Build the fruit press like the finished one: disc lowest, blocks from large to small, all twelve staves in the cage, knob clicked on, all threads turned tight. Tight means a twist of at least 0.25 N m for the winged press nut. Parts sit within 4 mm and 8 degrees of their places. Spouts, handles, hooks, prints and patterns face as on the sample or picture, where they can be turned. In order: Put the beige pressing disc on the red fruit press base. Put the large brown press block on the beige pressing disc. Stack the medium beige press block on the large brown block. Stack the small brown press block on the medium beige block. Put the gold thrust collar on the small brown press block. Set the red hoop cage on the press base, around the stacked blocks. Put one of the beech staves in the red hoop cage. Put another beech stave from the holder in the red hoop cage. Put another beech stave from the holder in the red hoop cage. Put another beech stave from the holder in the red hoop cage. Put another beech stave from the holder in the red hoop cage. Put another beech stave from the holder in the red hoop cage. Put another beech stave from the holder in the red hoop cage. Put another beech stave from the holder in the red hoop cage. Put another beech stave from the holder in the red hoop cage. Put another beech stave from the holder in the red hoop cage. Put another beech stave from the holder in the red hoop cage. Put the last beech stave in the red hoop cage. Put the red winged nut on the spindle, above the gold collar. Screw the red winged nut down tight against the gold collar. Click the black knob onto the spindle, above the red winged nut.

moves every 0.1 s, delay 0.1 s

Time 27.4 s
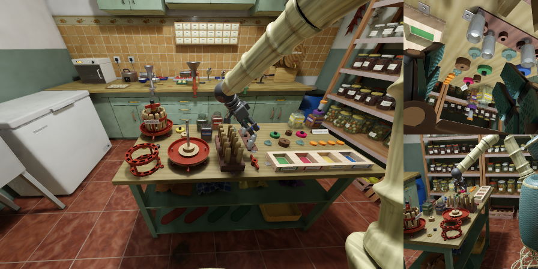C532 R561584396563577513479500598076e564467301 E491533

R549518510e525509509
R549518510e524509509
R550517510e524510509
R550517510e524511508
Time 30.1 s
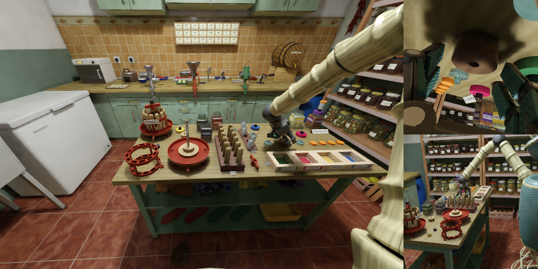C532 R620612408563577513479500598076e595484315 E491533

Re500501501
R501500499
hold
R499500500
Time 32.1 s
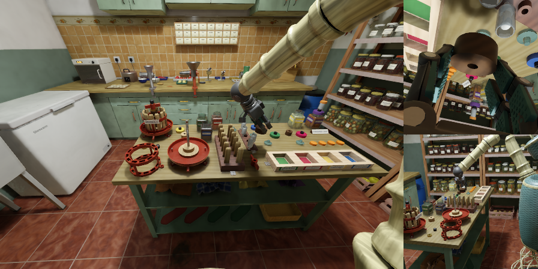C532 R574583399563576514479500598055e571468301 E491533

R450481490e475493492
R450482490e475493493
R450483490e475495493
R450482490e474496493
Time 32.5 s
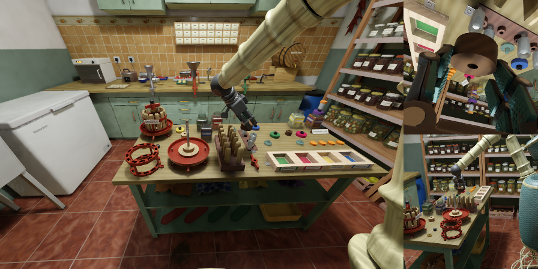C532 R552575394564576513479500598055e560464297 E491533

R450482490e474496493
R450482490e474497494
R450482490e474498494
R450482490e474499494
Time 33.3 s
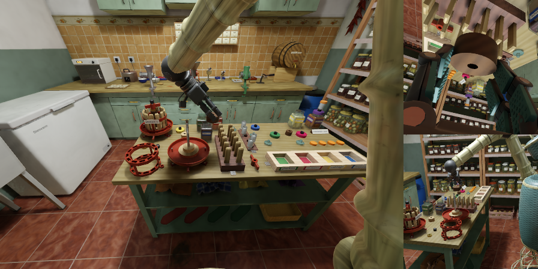C532 R508559385564576513479500598055e537463291 E491533

R451483490e473503496
R455486491e474504497
R468496494e480504499
R482506496e488504502
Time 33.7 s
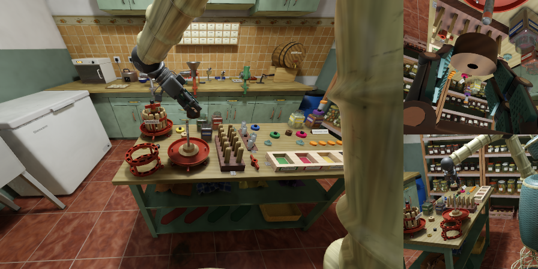C532 R488552381563576513479500598055e525464290 E491533

R493507498
hold
R500500500
hold
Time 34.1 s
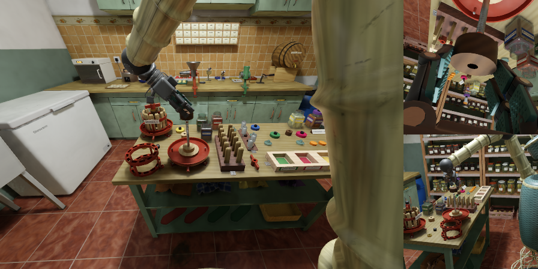C532 R483554380563576513480500598055e521465290 E491533

hold
hold
hold
R501500500
R502500500
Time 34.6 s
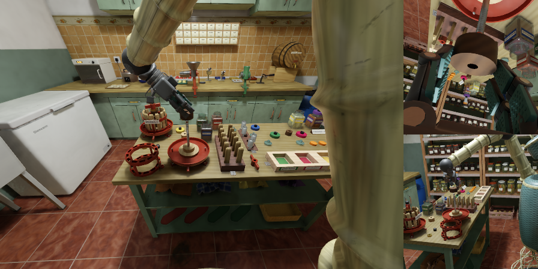C532 R483554380563576513480500598055e521465290 E491533

R501500500
hold
hold
R499505500
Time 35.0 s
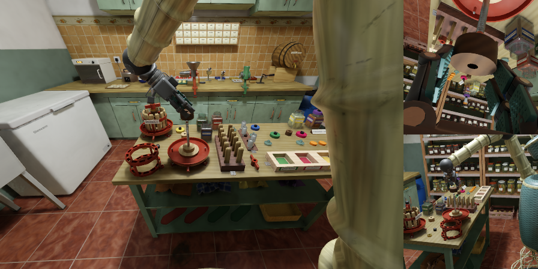C532 R483554380563576513480500598055e522465290 E491533

R498511499
R498514500
R498514500
R499520500e497504506
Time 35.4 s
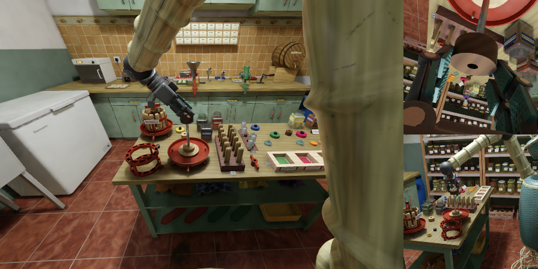C532 R483559380564576513480500598055e520466291 E491533

R500529500e496506509
R500536500e493507511
R500537500e491508512
R500537499e491509512
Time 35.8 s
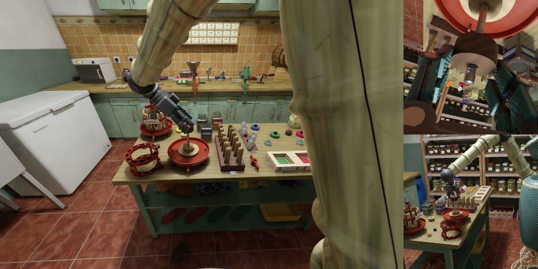C532 R482572380564576513480500598055e517469295 E491533

R500537500501500501500e491510512
R500535500e491510512
R500532499e491510512
R499523500
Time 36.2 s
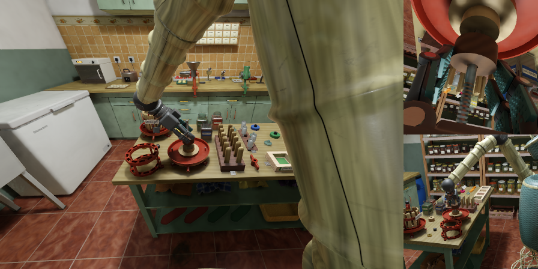C532 R483588380563576514480499598055e513473301 E491533

R500513500
R500505499
hold
R500501500
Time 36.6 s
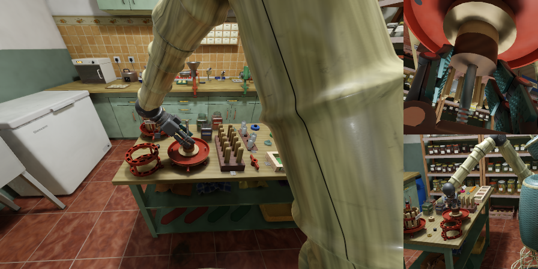C532 R482593381563576514480499598055e510475303 E491533

hold
R500501500500500500517
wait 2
R500500500
R500498500
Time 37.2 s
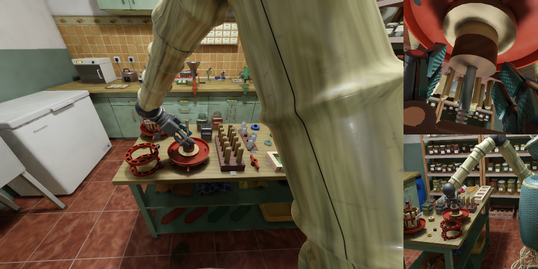C532 R482593380563576514480499598072e510475303 E491533

R500491500
R500480500e509493494
R500466499499499503500e520488491
R500457500498498506500e529483488
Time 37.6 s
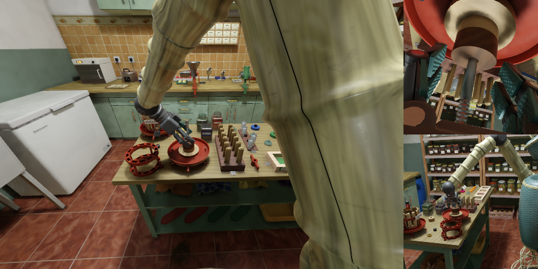C532 R482589381563576514480499598072e512474301 E491533

R500450500498498508500e535482487
R499449501498498509500e537485489
R498450507497498510500e536490494
R496456516497498510500e530496503
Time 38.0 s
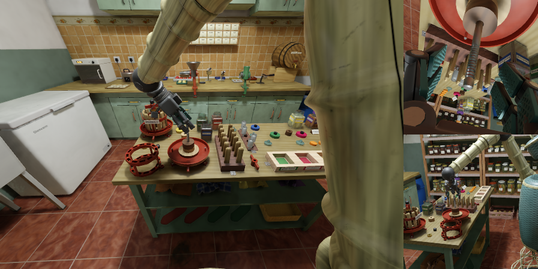C532 R482569381554583514476499597072e526467296 E491533

R494479530497498510500e520506520
R491503542497497509494e511516535
R490521547497497509500e507523542
R491528545497498510500e507526542
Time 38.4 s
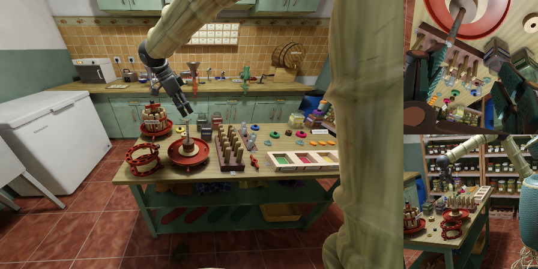C532 R480558392540591511473500596067e536469304 E491533

R492529542498498510500e506527541
R491530543498497510500e506529540
R489533542497497510500e506532540
R490537539497497510500e506534539
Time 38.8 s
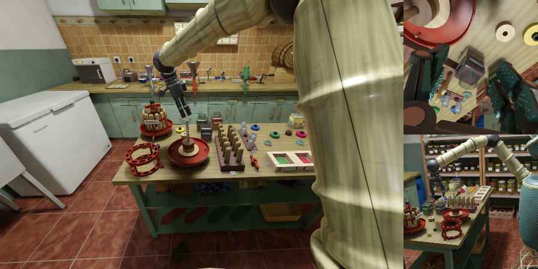C532 R476570411526596508470500595066e539480321 E491533

R492541532497497510500e508533534
R494545525497497510500e510532531
R496549517498497510500e513529527
R497548509498498509500e515525522
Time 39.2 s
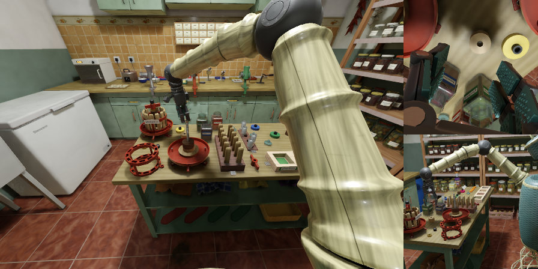C532 R473586426512599503466501594066e542495337 E491533

R498538503498498507500e513519517
R499526500498499505500e510512510
R500513499499499503500e506506505
Re503502501
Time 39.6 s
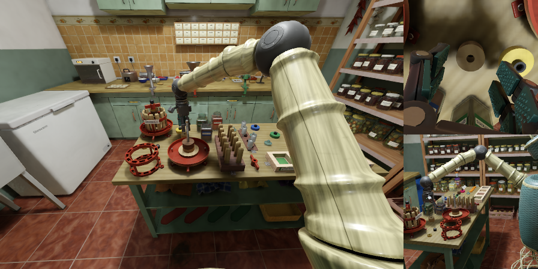C532 R472603428501600500463500593066e547504344 E491533

R499500499
hold
hold
hold
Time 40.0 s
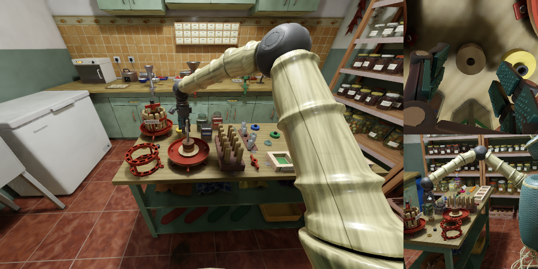C532 R472604428500600500462500593066e547504345 E491533

R500513500
R500524500
R500523500
R500511500e501505504
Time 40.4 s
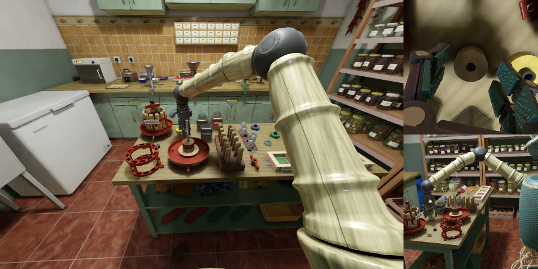C532 R472611428500600500462500593066e546506346 E491533

R500504499e502503502
R500503500500500500468e501502501
R499503500
hold
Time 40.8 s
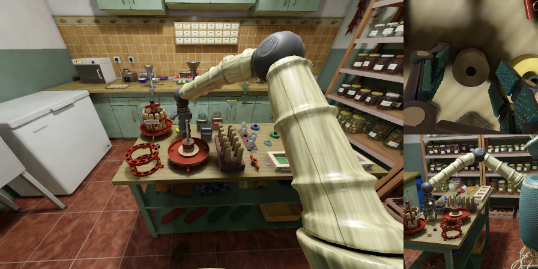C532 R472613428500600500462500593058e547507347 E491533

hold
R500500500
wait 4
R500491500
R500481499
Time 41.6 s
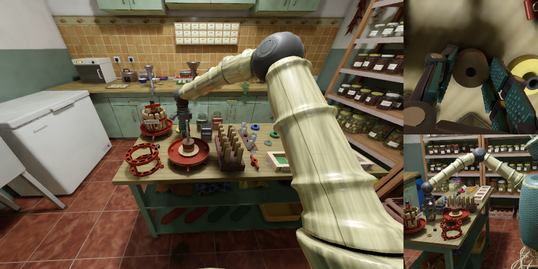C532 R472613428500600500462500593045e546508347 E491533

R501466496e506485490
R502456492e508480486
R503452486e510475481
R504453479e512473478
